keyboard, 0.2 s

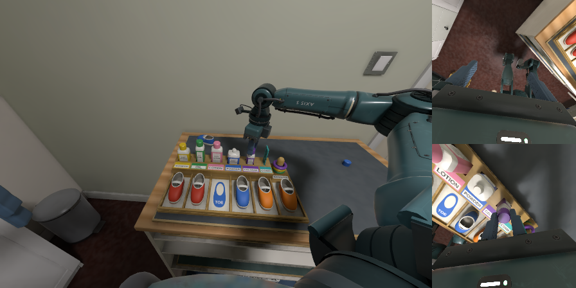R 140 342 441, -2 100 4, 56 -2 83, 26. L -342 210 84, 0 100 0, 90 0 43, 110. Base. Camera 463, 0 58 81, 100 0 0

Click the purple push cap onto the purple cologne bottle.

R> f6 w1 x26
